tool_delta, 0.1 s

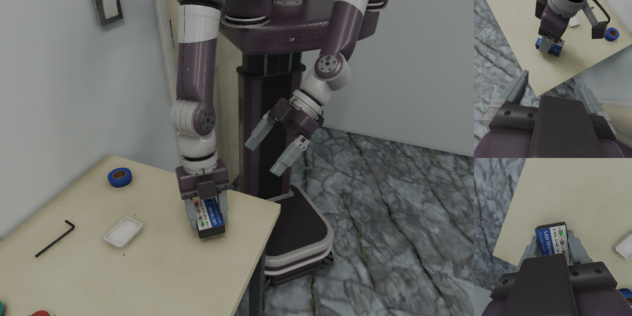R -67 513 463, 7 98 -18, -96 1 -30, 54. L 53 427 562, -62 71 -34, -48 0 88, 94. Camera 559, -1 61 79, 100 1 0

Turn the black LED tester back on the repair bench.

R526540504494500521490 L500500501500500500500
